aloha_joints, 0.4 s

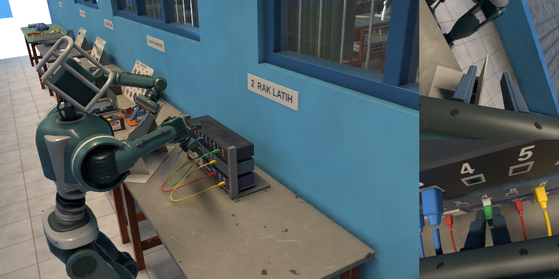R joints 93 -14 -115 59 69 -64 89, 578 111 919, 56 -5 -82, -8 -100 0, 12. L joints 121 48 -132 83 142 -115 -99, 361 313 1082, -74 -14 -66, -57 65 50, 39. Torso joints 409. Base. Camera -213 -1354 1742, 45 79 -41, 85 -52 -7
[2.111, 0.838, -2.305, 1.454, 2.480, -2.014, -1.730, 0.35, 1.617, -0.243, -2.013, 1.034, 1.208, -1.124, 1.559, 0.11, 0.409, 0.000, 0.000, 0.000]

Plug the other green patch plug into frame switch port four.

[2.110, 0.837, -2.305, 1.453, 2.480, -2.015, -1.731, 0.35, 1.620, -0.237, -2.016, 1.058, 1.177, -1.127, 1.590, 0.00, 0.409, 0.001, 0.000, 0.000]
